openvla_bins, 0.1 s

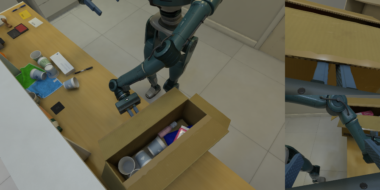R -138 -362 668, 73 65 20, -52 72 -46, 110. L -16 114 750, 53 78 -33, -85 49 -22, 14. Camera 907, -6 -49 -87

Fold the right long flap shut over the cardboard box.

128 128 128 128 128 128 255 127 119 112 128 128 128 31
